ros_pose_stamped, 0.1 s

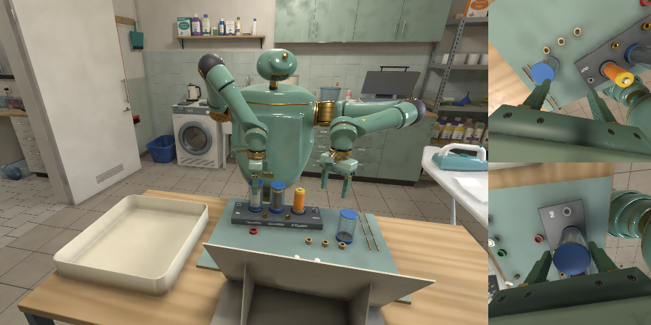R 363 -22 1005, 3 0 -100, -99 -14 -3, 70. L 400 259 1047, 0 0 -100, -65 -76 0, 70. Base. Camera 1211 115 1479, -90 -19 -40, -21 98 0
right_pose: {position: {x: 0.3633, y: -0.0218, z: 1.0052}, orientation: {x: -0.755, y: 0.655, z: -0.010, w: 0.008}}
right_gripper: {position: 0.0699}
left_pose: {position: {x: 0.4003, y: 0.2589, z: 1.0473}, orientation: {x: -0.937, y: 0.349, z: 0.000, w: 0.002}}
left_gripper: {position: 0.0701}
base: {forward: 0.0000, left: 0.0000, turn_left: 0.000}

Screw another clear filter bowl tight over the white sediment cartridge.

right_pose: {position: {x: 0.3641, y: -0.0217, z: 1.0056}, orientation: {x: -0.755, y: 0.656, z: -0.014, w: 0.012}}
left_pose: {position: {x: 0.4003, y: 0.2590, z: 1.0472}, orientation: {x: -0.937, y: 0.349, z: 0.000, w: 0.002}}
base: {forward: -0.0001, left: -0.0001, turn_left: 0.000}
